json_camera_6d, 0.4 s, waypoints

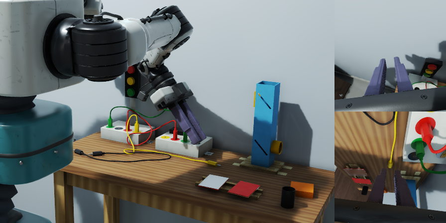R 86 74 1363, 52 84 -16, 59 -21 78, 20. L -243 -233 1498, 5 43 90, 100 5 -8, 20. Base. Camera 493, 2 -97 -26
{"right": {"position": [0.086, 0.074, 1.363], "rotation": [-0.624, 0.499, 0.601, 0.587, -0.209, 0.782], "gripper": 0.020}, "left": {"position": [-0.243, -0.233, 1.498], "rotation": [0.082, -0.902, 0.424, 0.995, 0.052, -0.082], "gripper": 0.020}, "base": [0.000, 0.000, 0.000]}

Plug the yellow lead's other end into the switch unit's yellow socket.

{"right": {"position": [0.119, 0.131, 1.354], "rotation": [-0.648, 0.493, 0.580, 0.560, -0.207, 0.802], "gripper": 0.020}, "left": {"position": [-0.243, -0.233, 1.498], "rotation": [0.083, -0.902, 0.424, 0.995, 0.053, -0.082], "gripper": 0.020}, "base": [0.000, 0.000, 0.000]}
